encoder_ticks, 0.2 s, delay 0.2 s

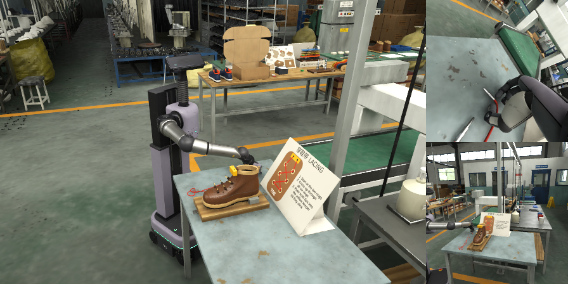R joints 90 23 75 76 -69 -41 -28, 553 62 -2, 0 0 -100, 32 95 0, 7, tips 15 26 91, 15 53 91, 5 37 63, -8 34 56. Torso joints 677. Base. Camera 1423 -1220 968, -61 66 -44, 74 68 -1
3077,2306,2902,2914,1258,1577,1732,7,15,26,91,15,53,91,5,37,63,-8,34,56,677,0,0,2048

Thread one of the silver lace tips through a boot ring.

3079,2301,2900,2912,1258,1577,1737,7,15,27,91,15,53,92,6,37,63,-9,34,56,676,0,0,2048
